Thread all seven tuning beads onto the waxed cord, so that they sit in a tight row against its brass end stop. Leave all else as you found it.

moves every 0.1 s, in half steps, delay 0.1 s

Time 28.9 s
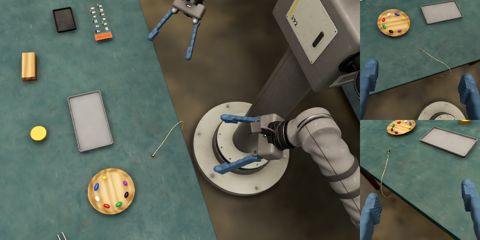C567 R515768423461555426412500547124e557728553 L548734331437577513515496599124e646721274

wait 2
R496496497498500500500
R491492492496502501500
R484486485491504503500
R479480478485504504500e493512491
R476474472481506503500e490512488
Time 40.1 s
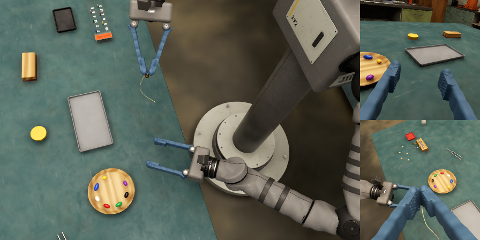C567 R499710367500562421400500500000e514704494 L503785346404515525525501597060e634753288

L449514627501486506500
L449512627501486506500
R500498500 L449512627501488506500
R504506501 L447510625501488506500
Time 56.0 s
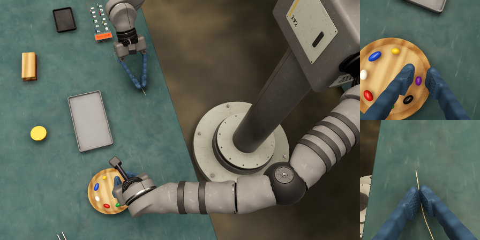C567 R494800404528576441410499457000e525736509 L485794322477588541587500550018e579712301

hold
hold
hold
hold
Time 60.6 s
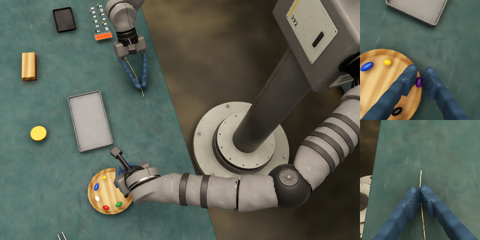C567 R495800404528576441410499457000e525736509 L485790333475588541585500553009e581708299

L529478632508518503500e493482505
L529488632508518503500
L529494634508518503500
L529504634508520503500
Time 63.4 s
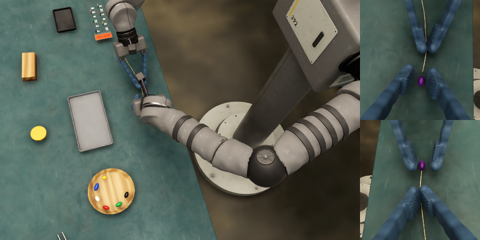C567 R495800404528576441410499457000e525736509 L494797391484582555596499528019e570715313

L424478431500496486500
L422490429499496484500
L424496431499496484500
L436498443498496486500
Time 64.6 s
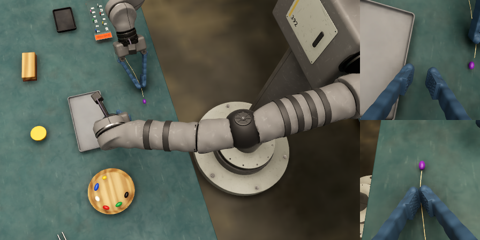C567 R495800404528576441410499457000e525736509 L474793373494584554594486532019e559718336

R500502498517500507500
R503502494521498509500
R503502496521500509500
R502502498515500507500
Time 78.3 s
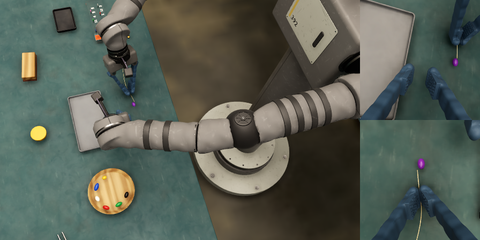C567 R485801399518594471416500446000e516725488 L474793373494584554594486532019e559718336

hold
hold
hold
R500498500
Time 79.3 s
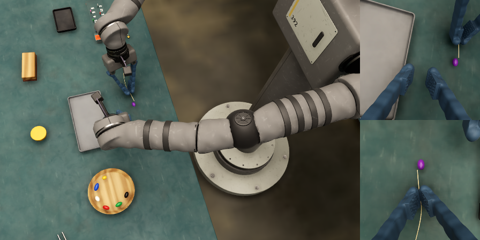C567 R484800399520592468416500446000e516726489 L474793373494584554594486532019e559718336

hold
R498500500498500498500
hold
hold
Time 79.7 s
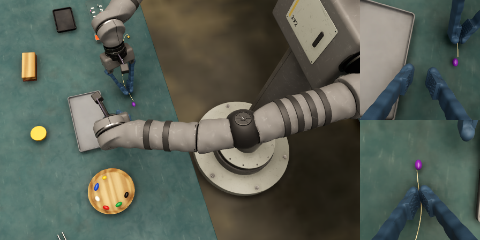C567 R483800399522591466416500446000e516726489 L474793373494584554594486532019e559718336

hold
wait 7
R498502500507500505500
R498504500515500510500
R498506498518500513500
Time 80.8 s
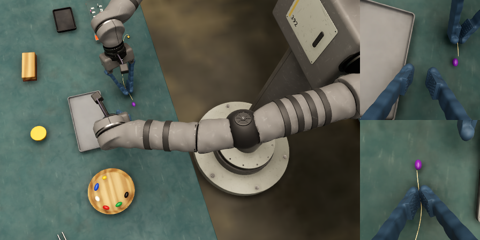C567 R483800399522592466416500446000e516726488 L474793373494584554594486532019e559718336

R498508500518500511500
hold
hold
hold
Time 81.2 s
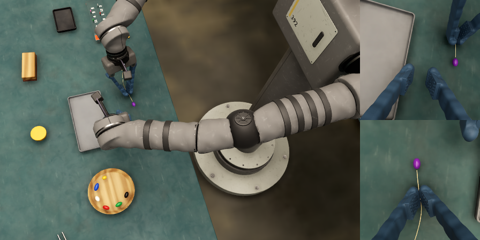C567 R483801399516596475416500446000e515723485 L474793373494584554594486532019e559718336

hold
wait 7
R500500498
R503500496
R503500494
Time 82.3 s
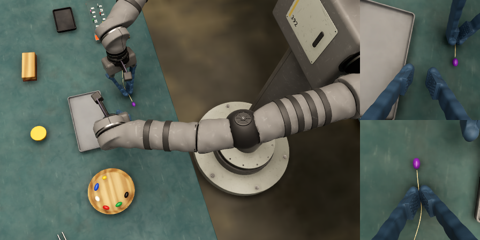C567 R483801398516596476416500446000e515723485 L474793373494584554594486532019e559718336

R503500492
R503500492
R503500492
R503500494
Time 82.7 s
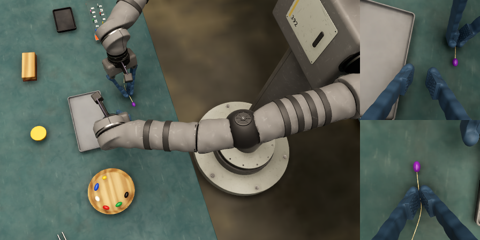C567 R484801397516596476416500446000e515723484 L474793373494584554594486532019e559718336

hold
hold
hold
hold
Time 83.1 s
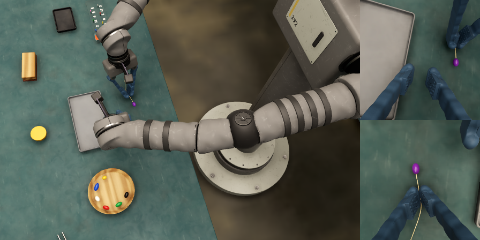C567 R484801397516596476416500446000e515723483 L474793373494584554594486532019e559718336

hold
hold
hold
hold
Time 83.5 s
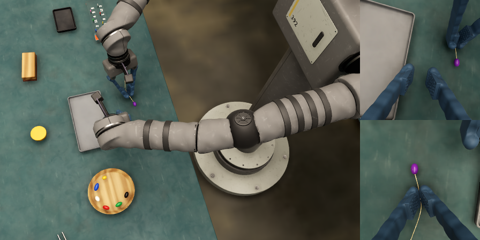C567 R484801397516596476416500446000e515723483 L474793373494584554594486532019e559718336

hold
hold
R499500504
R497500508
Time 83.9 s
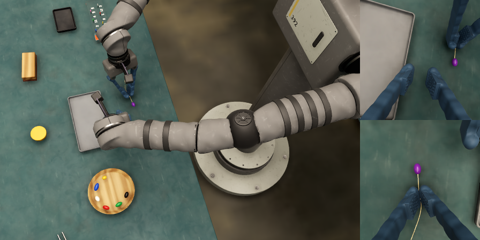C567 R484801397516596476416500446000e515723484 L474793373494584554594486532019e559718336

R494500511
R494500511
hold
hold
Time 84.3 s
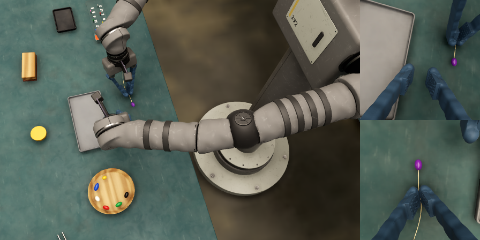C567 R483801399516596476416500446000e515723485 L474793373494584554594486532019e559718336

hold
hold
hold
hold
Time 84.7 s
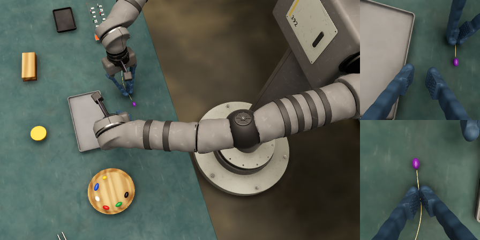C567 R483801399516596476416500446000e515723485 L474793373494584554594486532019e559718336

hold
hold
hold
hold
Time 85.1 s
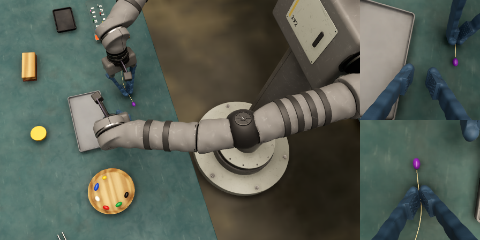C567 R483801399516596476416500446000e515723485 L474793373494584554594486532019e559718336

R500504502
R502506502502500502500
R502508502
hold
R500502500
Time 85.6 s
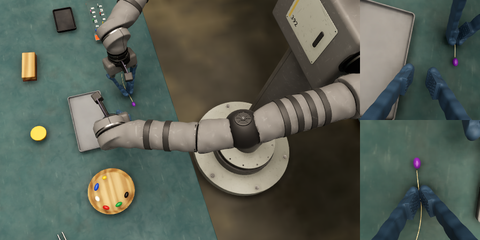C567 R483802399515596477416499446000e515723485 L474793373494584554594486532019e559718336

hold
hold
R498500500
R498498500
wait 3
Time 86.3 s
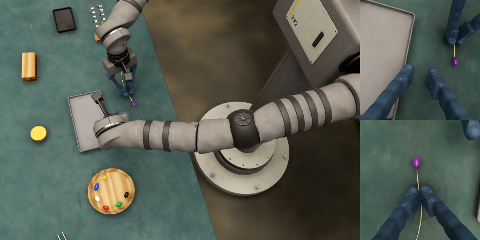C567 R483802399515596477416500446000e515723485 L474793373494584554594486532019e559718336

R500498498
R500496498
hold
hold
hold
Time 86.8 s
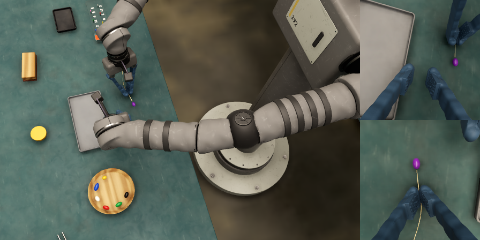C567 R483801399515596477416500446000e515723485 L474793373494584554594486532019e559718336

hold
R500500498
R501500496
R503500492
R504500490
R506500491
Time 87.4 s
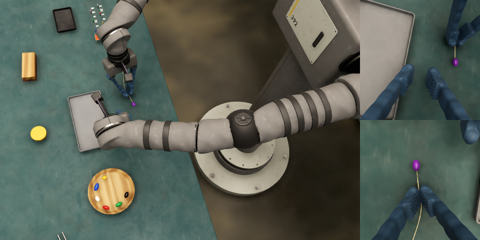C567 R483801397515596477416500446000e515723484 L474793373494584554594486532019e559718336

hold
hold
hold
hold
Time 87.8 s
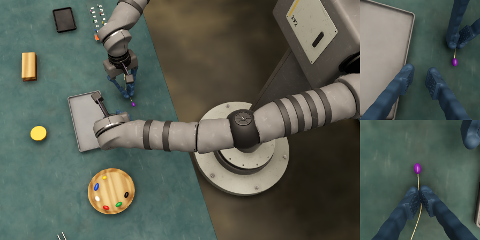C567 R484801397515596477416500446000e515723483 L474793373494584554594486532019e559718336

hold
hold
R503500494496504497500
R506500489494506497500
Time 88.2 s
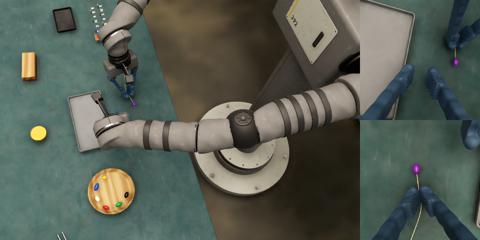C567 R484801397515596476416500446000e515723484 L474793373494584554594486532019e559718336

R508502485493508495500
R511502484493508495500
R511502484493508495500
R511500484492508497500
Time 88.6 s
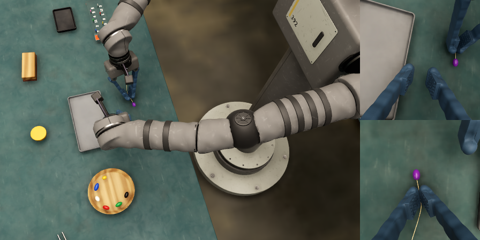C567 R486801394516594472413500450000e515725484 L474793373494584554594486532019e559718336

R511500484492508497500
R511500484493508495500
hold
R505502493496502497500
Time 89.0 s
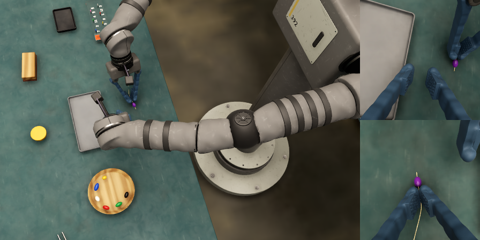C567 R487801391517593467411500454000e516727485 L474793373494584554594486532019e559718336

hold
hold
R500500500
hold
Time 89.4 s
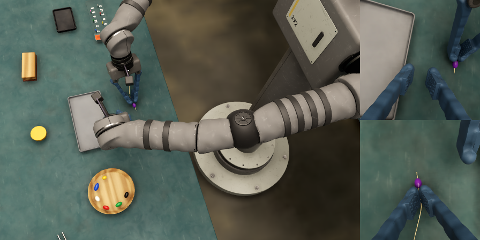C567 R487802391517593467411500454000e516727485 L474793373494584554594486532019e559718336

hold
hold
hold
hold
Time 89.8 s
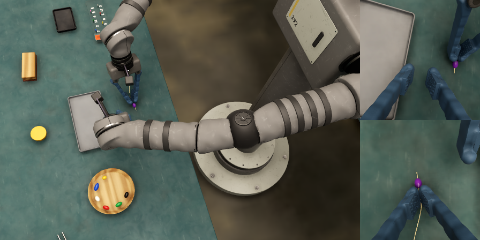C567 R487802391518593467411500454000e516727485 L474793373494584554594486532019e559718336

hold
hold
hold
hold
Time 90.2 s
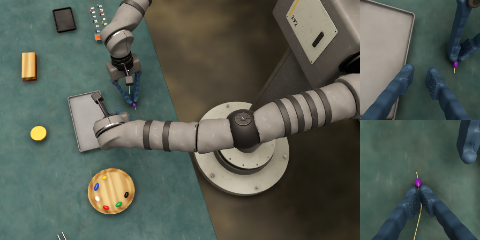C567 R487802391518593467411500454000e516727485 L474793373494584554594486532019e559718336

R500500500500500500528 L498492498500492500500
L497484493498482500500
L497476483496470499500
L496472473496460499500
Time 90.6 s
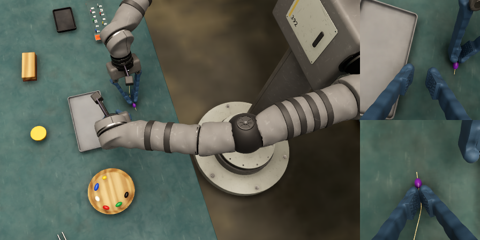C567 R487802391518593467411500454002e516727485 L474791372490585552591486540019e561716330

R500498500 L494476463496454499500
R504500499 L493480454496452499500
R508500491496500497500 L492486452496452499500e530464442
R511498480491500494500 L492490450496450499500e526462452
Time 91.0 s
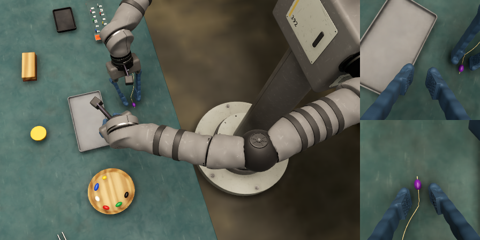C567 R487801391517593466411500454028e516727485 L473788366478586546579487560019e565711320

R518496464481498491500 L492494448496450499500
R522494453478498488500 L492496448496450499500
R522496455480498489500 L492498448496450499500
R516496464483500491500 L494500448496452499500
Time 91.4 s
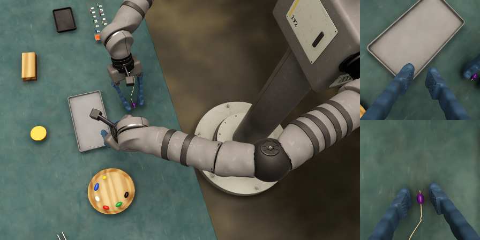C567 R491800384523587457412500453028e517731484 L471787356465587535555489583019e570704312

R509500479 L492502448496452499500
L494506448496452499500
L492506448494450499500
L495508446494450499500
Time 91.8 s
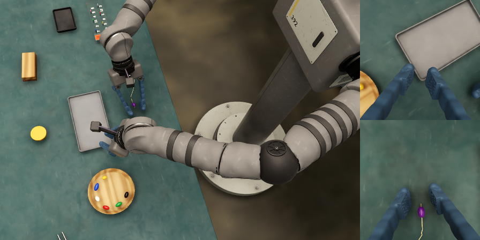C567 R492800382525585453412500453028e517733483 L470787347458588522530491595019e572699310

L494506448494450499500
L494510448496450499500
L494510448496450499500e492486513
L494512448494450499500e492496513
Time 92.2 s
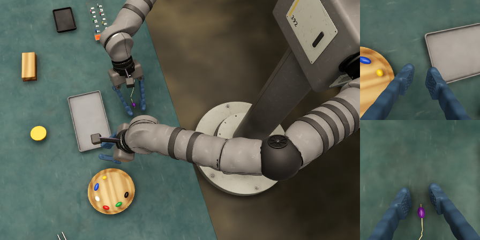C567 R492800382525585453412500453028e517733483 L469789339454589507502493600019e571695312

L494512448494450499500e492508511
L494512448494450499500e490512513
L496514449494450499500
L496514451494450499500e485516520
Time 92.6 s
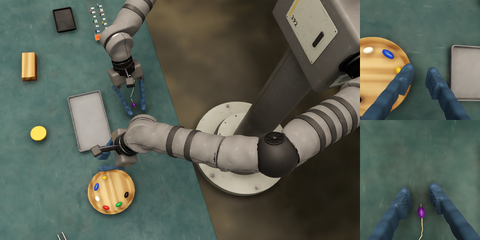C567 R492800382525585453412500453028e517733483 L468791330455589491473496596019e569696314

L497516453494452499500e484522522
L497514457494452499500e484522526
L497512467494460499500
L499508480496470499500
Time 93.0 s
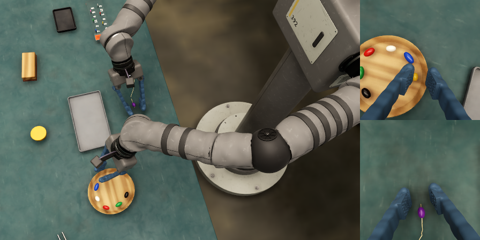C567 R492800382525585453412500453028e517733483 L468793323460589477448499586019e567700318

L500504488
L501500494498492502500
hold
L500500500
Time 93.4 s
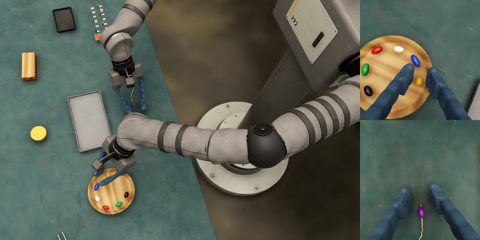C567 R492800382525585453412500453028e517733483 L468794321462588473442500581019e566700319

L500500500500500500500
hold
R499500504496500499500 L500504498
R496498512490502496500 L501510496
R493498521483506491500 L501518494
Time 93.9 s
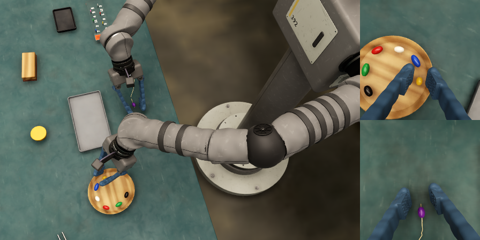C567 R492800382525584452412500453028e518734485 L468794321462588473442500581019e566701319

R487496528476508488500 L501520496500498500500
R485498532470510485500 L500520498
R484500534468510485500 L500518498
R487502530470510485500 L500514498
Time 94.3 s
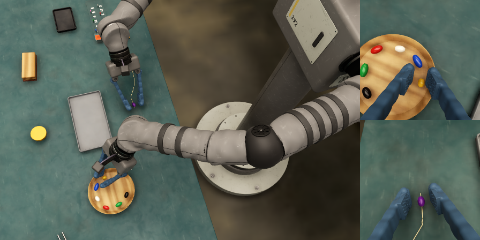C567 R490800387529573438409500458028e521739493 L468798321462588472441500581019e565703320

R488504522475508490500 L501510496
R492506515483506493472 L503508496
R495508507 L505510495
hold
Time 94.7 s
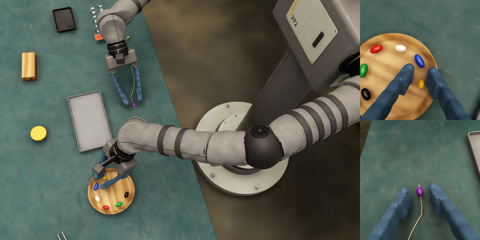C567 R488800390530564429408500461023e524744497 L468799320462588472441500581019e565704319

L503506496
R500506500 L500504498
hold
L498502500500500500490
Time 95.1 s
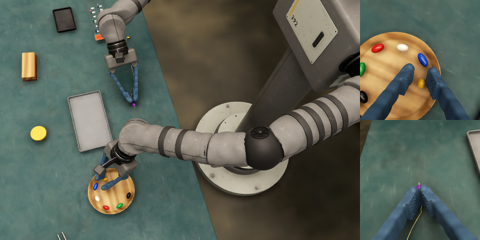C567 R488800390530564429408500462000e524744497 L469800320462588472441500581019e566704319

hold
hold
hold
hold
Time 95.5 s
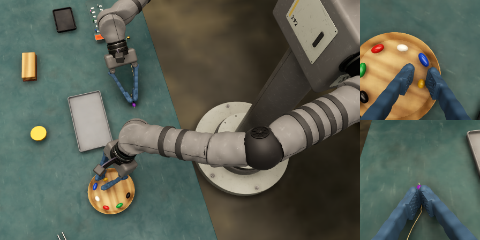C567 R488800390529564429408500462000e524744497 L469800320462588472441500581010e566705319

L500500500500500500497
hold
hold
hold
hold
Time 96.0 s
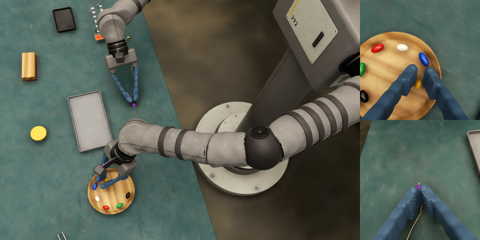C567 R488800390529564429408500462000e524744498 L469800320462588472441500581010e566705319

hold
R501502496500496500500
R503500492500492500500
R504500488502488500500
R506500487502488500500
R504500488500490500500
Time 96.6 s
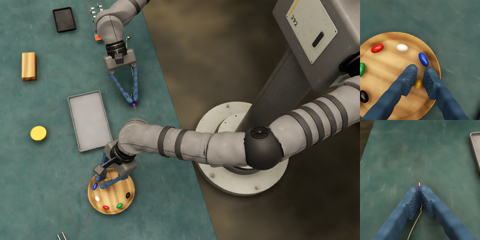C567 R489800389533564431410500457000e523743494 L469800319462588472441500581010e566704319

hold
R500500498500498500500
hold
hold
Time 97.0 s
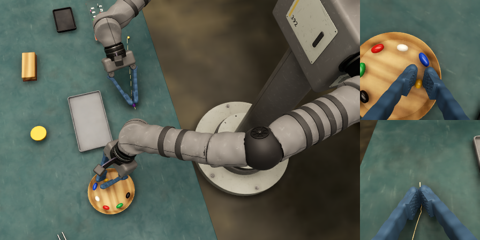C567 R489800388535564431411500455000e523743492 L469800319462588472441500581010e566704319

R500500500
hold
R500500500500500500528
hold
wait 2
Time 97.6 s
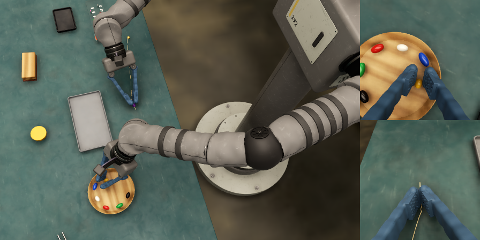C567 R489800388535564431411500455004e522743493 L469800320462588472441500581010e566705319

hold
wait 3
R502502500
R502500500
R505500497504500503500
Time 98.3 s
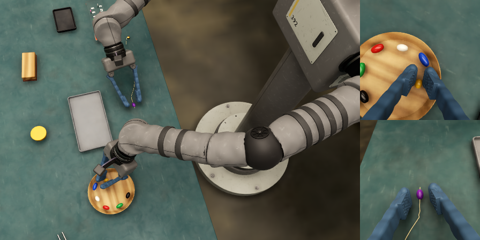C567 R489800388535564431411500455027e522742493 L469800319462588472441500581010e566705319

R505498493507500505500
R508498485515500508500
R509500479522500512500
R512500476530500515500
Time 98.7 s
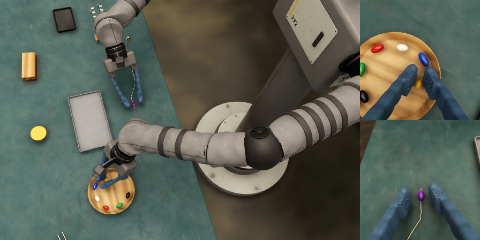C567 R489800387533567434411500455028e522741492 L469800320462588472441500581010e566705319

R512502474534500516500
R512500476530500515500
R509502479524500512500
R506502487515500508500
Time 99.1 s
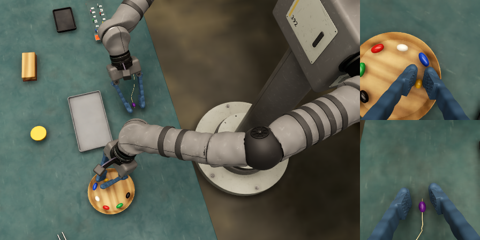C567 R492800383526581448411500455028e518734486 L469800319462588472441500581010e566705319

hold
hold
hold
hold
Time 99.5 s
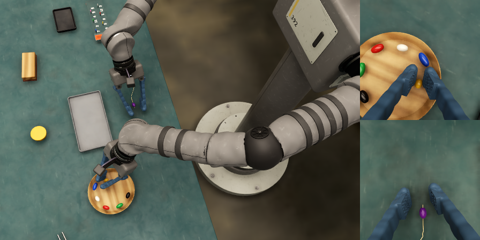C567 R492800381524584452411500455028e518733484 L469800320462588472441500581010e566705319

R497498506494502497500
R493498515489506494500
R490498525479510491500
R487496530472512487500
R485498532468512487500
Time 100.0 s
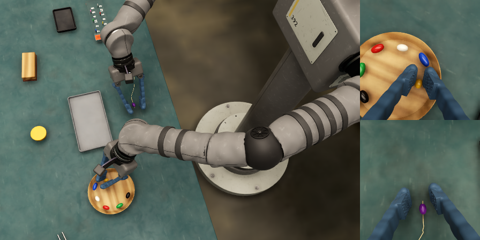C567 R491800384525580445409500458028e520737491 L469800320462588472441500581010e566704319

R485500532468512487500
R486504524471512489500
R491506519479510491472
R494508509
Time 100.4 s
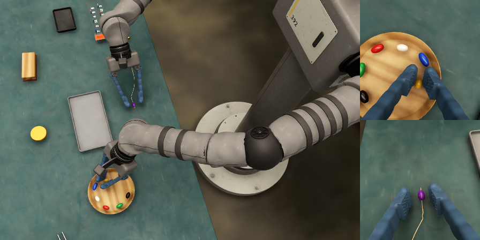C567 R489800389526567431407500464028e524743498 L469800320462588472441500581010e566704319

R497508506494502497500
hold
hold
hold
